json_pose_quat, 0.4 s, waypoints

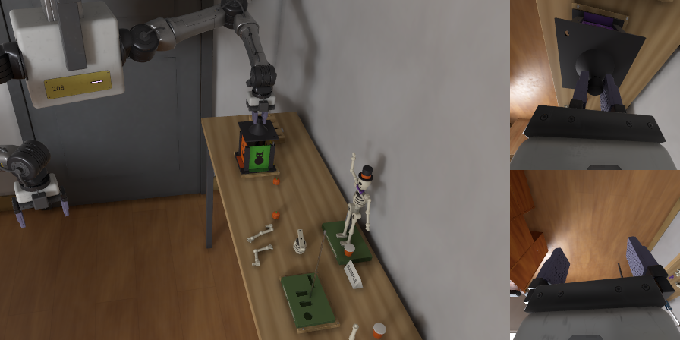R 579 -203 268, 0 0 -100, 0 100 0, 94. L 298 575 209, 0 0 -100, 25 97 0, 23. Base. Camera 1611 -199 1166, -68 40 -62, 46 89 7
{"right": {"position": [0.579, -0.203, 0.268], "rotation": [0.000, 0.000, 1.000, 0.000], "gripper": 0.094}, "left": {"position": [0.298, 0.575, 0.209], "rotation": [0.001, -0.127, -0.992, 0.001], "gripper": 0.023}, "base": [0.000, 0.000, 0.000]}

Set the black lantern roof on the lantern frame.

{"left": {"position": [0.299, 0.574, 0.200], "gripper": 0.012}}
